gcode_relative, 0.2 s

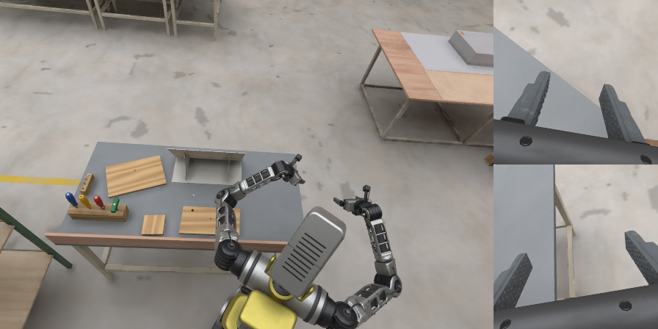R 592 -122 318, 58 40 -71, 57 -82 0, 102. L 590 126 318, 58 -40 -71, -57 -82 0, 55. Base. Camera -284 78 1437, 57 22 -79, 47 -88 10

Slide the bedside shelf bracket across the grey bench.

M100 (base) 0.0 0.0 7.1
